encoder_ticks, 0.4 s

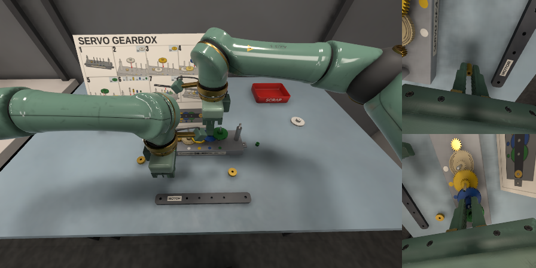R joints 110 25 -90 99 -122 111 135, 518 -79 81, 0 0 -100, 99 -12 0, 11. L joints 107 22 -97 116 120 -102 29, 428 45 23, -1 0 -100, -99 11 1, 11. Torso joints 186. Base. Head -8 49. Camera 215 -11 414, 65 -9 -75, -14 -99 0
3297,2335,1025,3180,657,3313,3586,11,3262,2298,949,3364,3410,892,2375,11,186,0,0,2048,1957,2605

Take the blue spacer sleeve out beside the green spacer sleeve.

3297,2335,1025,3180,657,3313,3586,0,3261,2298,949,3365,3409,892,2375,27,186,0,0,2048,1958,2604
